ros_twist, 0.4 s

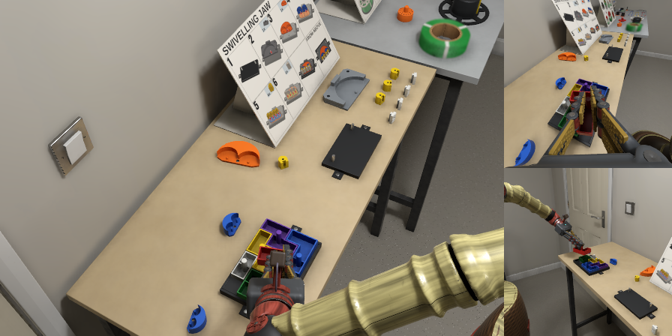R 523 279 138, 56 -62 -55, -74 -67 1, 10. Base. Camera 148 651 1014, 50 -43 -75, -69 -72 -5

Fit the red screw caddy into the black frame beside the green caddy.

twist: {linear: {x: -0.007, y: -0.010, z: -0.068}, angular: {x: 0.01, y: 0.00, z: -0.61}}
gripper: {position: 0.000}
cmd_vel: {linear: {x: 0.000, y: 0.000}, angular: {z: 0.000}}
